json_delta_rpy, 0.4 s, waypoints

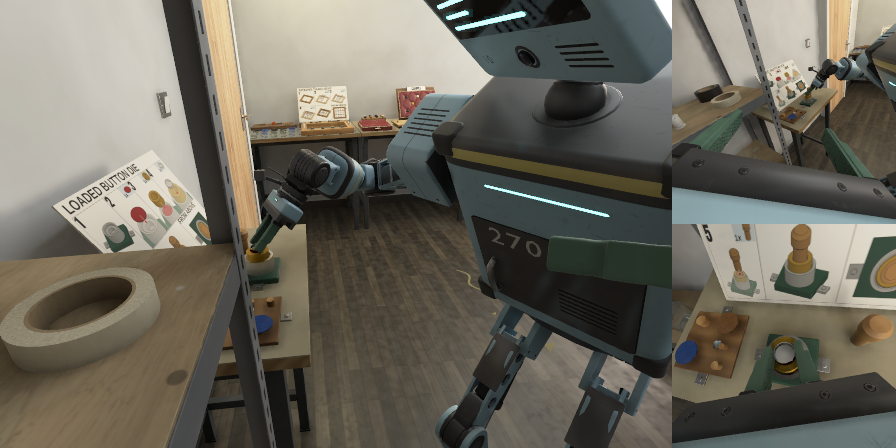R 396 -492 81, 66 -13 -74, -20 -98 0, 28. L 406 145 314, 20 -97 -17, -90 -12 -42, 110. Base. Camera 682 225 449, -53 -75 -40, -80 59 -5

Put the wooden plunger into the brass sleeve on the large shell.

{"right": {"position": {"x": 0.1, "y": 0.0, "z": 0.1}, "grip": 0.47}, "base": {"forward": 0.0, "left": 0.1, "turn_left": 0.0}}
